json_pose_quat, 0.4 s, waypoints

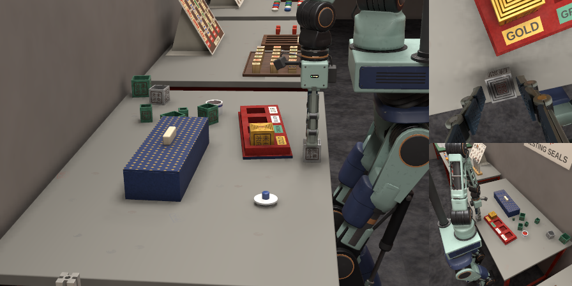R 201 266 68, 1 1 -100, 2 -100 -1, 53. Base. Camera 219 1778 614, 13 -93 -35, -99 -13 -3
{"arm": {"position": [0.201, 0.266, 0.068], "rotation": [0.005, -1.000, -0.012, -0.005], "gripper": 0.053}, "base": [0.000, 0.000, 0.000]}

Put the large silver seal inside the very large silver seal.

{"arm": {"position": [0.200, 0.266, 0.060]}}
